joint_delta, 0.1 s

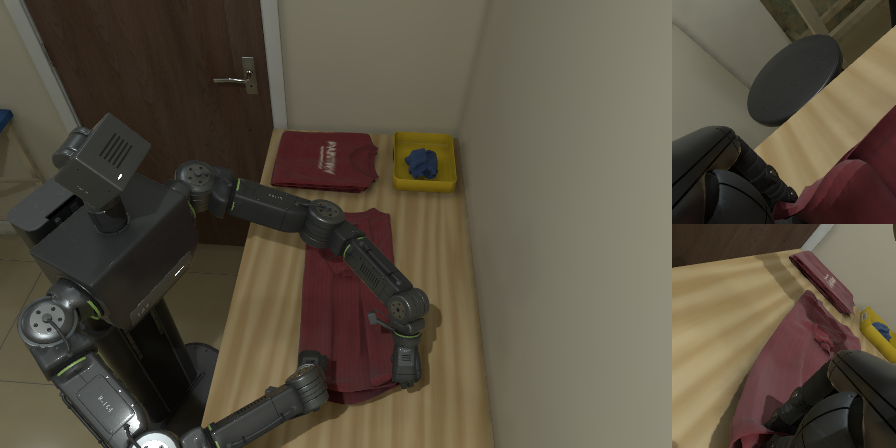R joints 68 18 -79 81 103 -69 -63, 461 49 115, -2 4 -100, -46 89 5, 1, tips 12 30 106, 18 43 106, 3 45 105, -11 39 103, -24 40 92. L joints 69 27 -67 56 90 -63 -44, 649 140 116, -2 4 -100, -45 89 5, 0, tips 13 -28 104, 17 -39 104, 2 -38 105, -11 -38 103, -23 -39 92. Torso joints 747. Base. Camera 766 -379 1265, -31 57 -76, 88 48 1

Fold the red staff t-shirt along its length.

R524511502514520488511499t504532484i498483492m501492496r501499500l500501500 L527502484509513491518500t503474489i498515493m502506496r500500500l500500500 B500500500
